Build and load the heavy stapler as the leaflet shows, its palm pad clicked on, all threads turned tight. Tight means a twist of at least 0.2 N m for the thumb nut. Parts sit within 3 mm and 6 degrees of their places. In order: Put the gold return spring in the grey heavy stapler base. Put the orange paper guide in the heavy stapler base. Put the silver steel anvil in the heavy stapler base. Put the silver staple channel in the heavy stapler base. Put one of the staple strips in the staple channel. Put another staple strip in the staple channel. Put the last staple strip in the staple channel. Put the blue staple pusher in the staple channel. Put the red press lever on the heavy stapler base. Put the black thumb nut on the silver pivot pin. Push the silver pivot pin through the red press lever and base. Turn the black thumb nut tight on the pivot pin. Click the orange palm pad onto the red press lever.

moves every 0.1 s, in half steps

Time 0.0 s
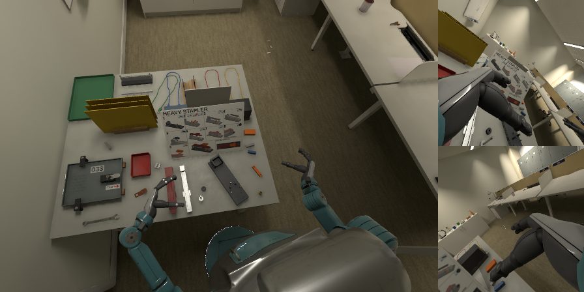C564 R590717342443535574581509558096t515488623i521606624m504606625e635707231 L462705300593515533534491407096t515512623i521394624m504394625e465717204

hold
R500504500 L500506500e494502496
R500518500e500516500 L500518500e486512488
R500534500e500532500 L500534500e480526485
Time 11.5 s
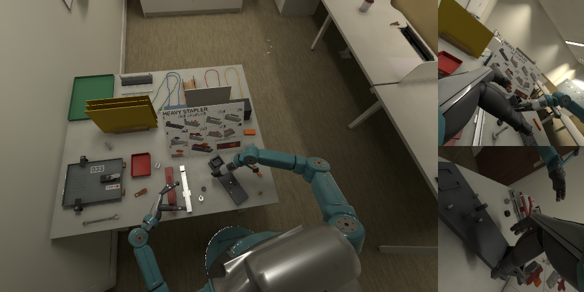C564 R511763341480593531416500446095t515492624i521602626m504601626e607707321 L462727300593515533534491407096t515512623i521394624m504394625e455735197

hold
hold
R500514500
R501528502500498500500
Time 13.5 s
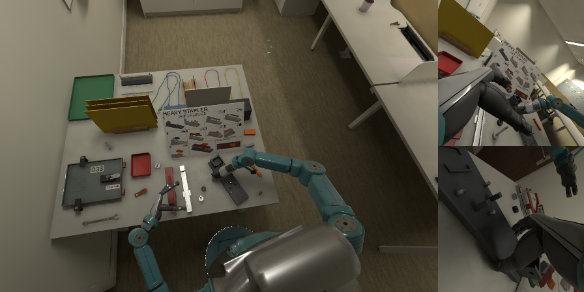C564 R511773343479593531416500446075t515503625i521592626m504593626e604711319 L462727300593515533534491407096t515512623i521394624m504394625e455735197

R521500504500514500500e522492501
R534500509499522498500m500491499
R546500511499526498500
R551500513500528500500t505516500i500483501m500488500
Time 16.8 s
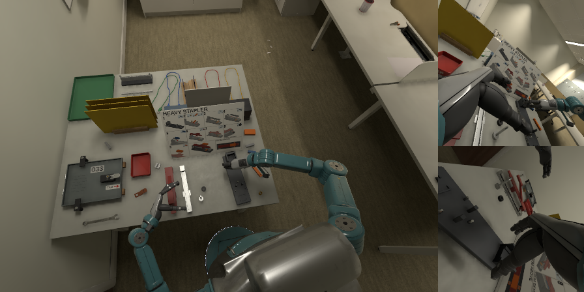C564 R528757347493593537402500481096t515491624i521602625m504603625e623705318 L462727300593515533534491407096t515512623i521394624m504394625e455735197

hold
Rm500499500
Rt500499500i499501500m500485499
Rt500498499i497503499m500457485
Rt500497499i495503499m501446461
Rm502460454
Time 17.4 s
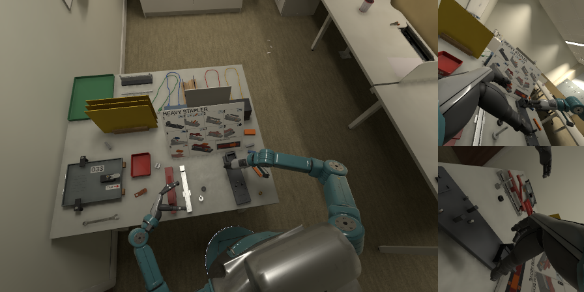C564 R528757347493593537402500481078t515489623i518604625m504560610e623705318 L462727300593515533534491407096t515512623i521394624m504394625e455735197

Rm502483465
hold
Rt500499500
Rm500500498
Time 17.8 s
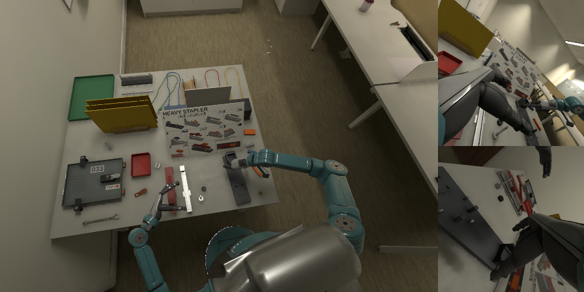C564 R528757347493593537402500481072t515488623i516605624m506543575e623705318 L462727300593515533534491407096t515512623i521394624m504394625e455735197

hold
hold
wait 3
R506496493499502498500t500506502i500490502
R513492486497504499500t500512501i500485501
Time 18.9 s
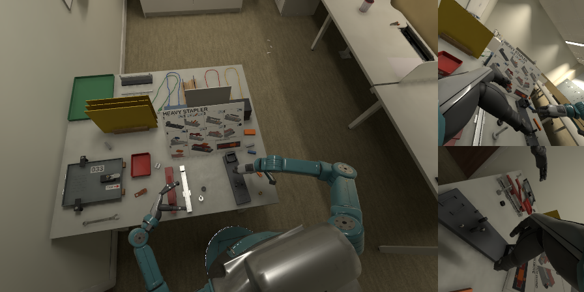C564 R536754337496594533401499489044t515504626i515582625m506544574e631704314 L462727300593515533534491407096t515512623i521394624m504394625e455735197

R548496451493512499500t500502498i500488500
R548498451493514499500t500507499i500493500
R548502451491514499500t500511500i500495500
R548504451491512499500t500512500i500496500
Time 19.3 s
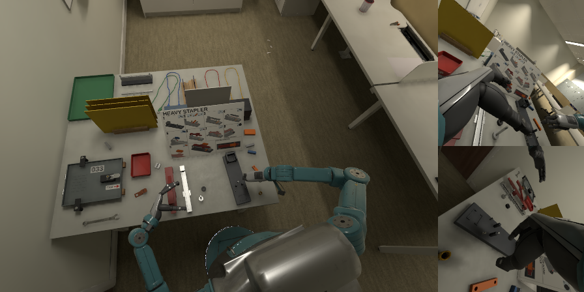C564 R547754327499596528400499499031t515512624i515572625m506543574e641702308 L462727300593515533534491407096t515512623i521394624m504394625e455735197

R547508452493512499500t500511500
R547512452493512499500t500506500i500499500
R546518454494512501500i500494499
R543522458494512501500i500499500
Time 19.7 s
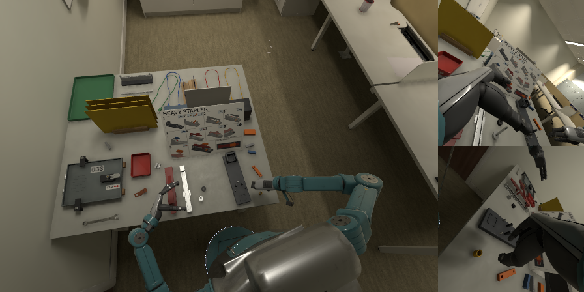C564 R557757316501597523400500508022t515519624i515568625m506543574e651698301 L462727300593515533534491407096t515512623i521394624m504394625e455735197

R533526466493510499500t500501500
R525526476496506500500t500508499i501494499m500500499
R513522486497504499500t500502500i500501500m500500501
R504516494t500504499i500497499m500500501
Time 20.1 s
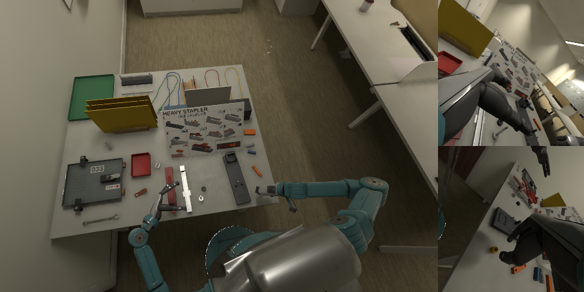C564 R562762311503598520401500513017t515523624i516567625m506543574e655697297 L462727300593515533534491407096t515512623i521394624m504394625e455735197

Rt499500500i499504500m500500501
R500502500
Rt500500501
hold
R501502502
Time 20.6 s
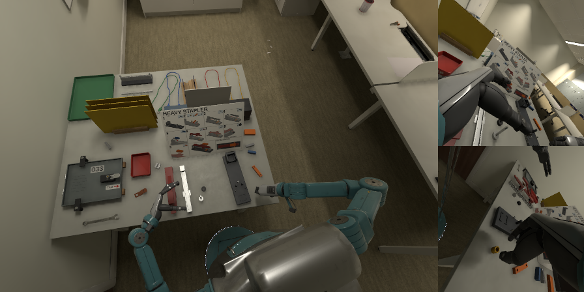C564 R562762311503598520401500513018t515524625i515569625m506543575e654698297 L462727300593515533534491407096t515512623i521394624m504394625e455735197

R502514499
R504526498501500502500
R506538498
R506544499t500504500i500499501e497512497
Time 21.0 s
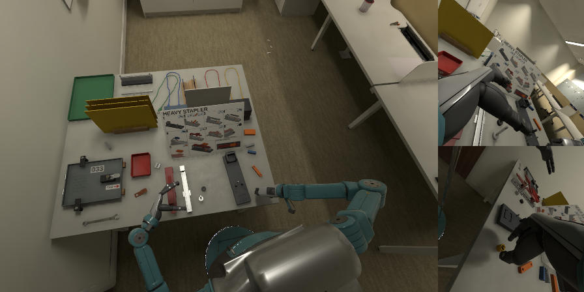C564 R563769311502598520401500513017t515524625i515569625m506543575e654699296 L462727300593515533534491407096t515512623i521394624m504394625e455735197

R503536501t500507500i500497501
R500522504i500496500
R501512502502500499500t500506500i500493500
Rt500505500i500494500
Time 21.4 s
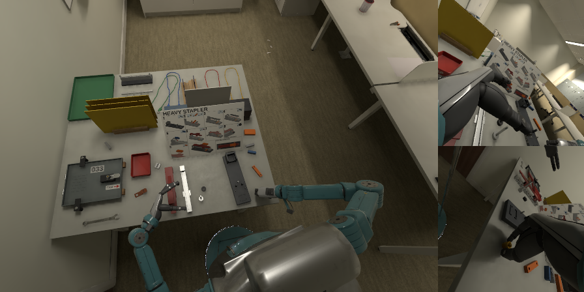C564 R563773312503598521401500513007t515532625i515564626m506543575e654701295 L462727300593515533534491407096t515512623i521394624m504394625e455735197

Rt500505500i501494500
Rt500505500i501493500
Rt500503499i501496499
Rt501507497i501492497m500500498
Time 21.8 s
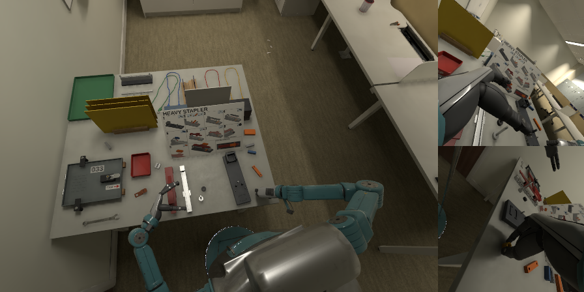C564 R563773312503598521401500513004t515534625i516561626m506543575e654701295 L462727300593515533534491407096t515512623i521394624m504394625e455735197

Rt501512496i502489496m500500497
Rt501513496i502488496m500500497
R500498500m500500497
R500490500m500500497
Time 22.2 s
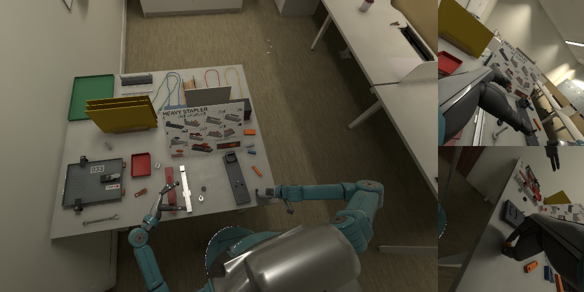C564 R563773312503598521401500513003t516535624i516560626m506544571e654701295 L462727300593515533534491407096t515512623i521394624m504394625e455735197

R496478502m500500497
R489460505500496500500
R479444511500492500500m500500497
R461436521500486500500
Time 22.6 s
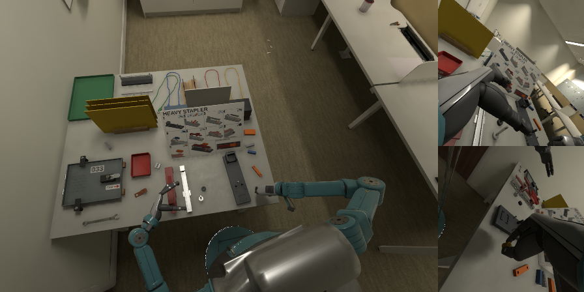C564 R559763313502598521400500509003t516535624i516560626m506544567e653699298 L462727300593515533534491407096t515512623i521394624m504394625e455735197

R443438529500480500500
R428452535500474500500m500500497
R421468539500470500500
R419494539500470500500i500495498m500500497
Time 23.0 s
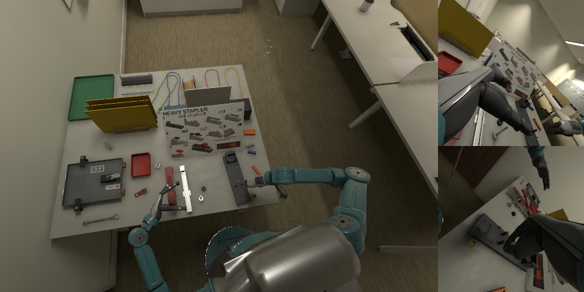C564 R544754321497598521401500489000t516542623i517553623m507544564e642701309 L462727300593515533534491407096t515512623i521394624m504394625e455735197

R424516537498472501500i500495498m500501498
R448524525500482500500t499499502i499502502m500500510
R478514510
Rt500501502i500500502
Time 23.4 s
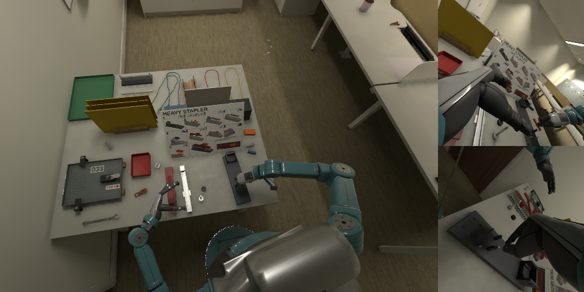C564 R535758325495598521402500478000t515541624i516555625m507543573e630705314 L462727300593515533534491407096t515512623i521394624m504394625e455735197

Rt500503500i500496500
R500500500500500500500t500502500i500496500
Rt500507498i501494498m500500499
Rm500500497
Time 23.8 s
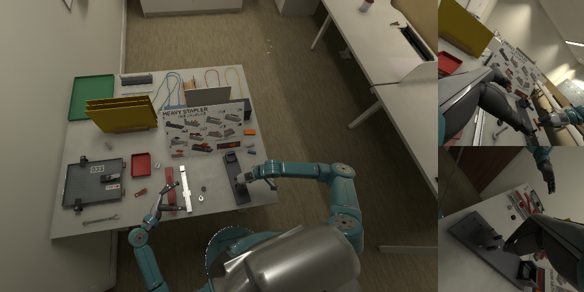C564 R535758325495598521402500478000t515541625i516553626m507544574e631705314 L462727300593515533534491407096t515512623i521394624m504394625e455735197

R502500499t501506498
R514496498497502499500t501497500i500503500
R533492495494504501500t500481501i499518501m500500501
R558486488489508500500t500470500i499529500m500500503
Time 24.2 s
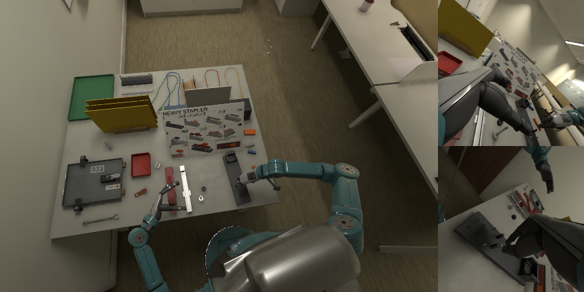C564 R539756324496598518402499480006t515533625i516563626m507544572e634703313 L462727300593515533534491407096t515512623i521394624m504394625e455735197

R582482482485512500500t500471499i499526499m500500502
R598480480480514500500m500500502
R606482478480514500500t500492499
R609490479478516501500i500502500
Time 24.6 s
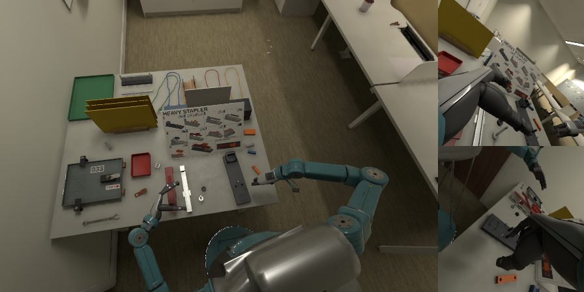C564 R561752319497600505400497491039t515510624i515583625m507544574e651691305 L462727300593515533534491407096t515512623i521394624m504394625e455735197

R608498482478516499500
R608504482478516499500
R609508481476516500500
R610510483476518500500
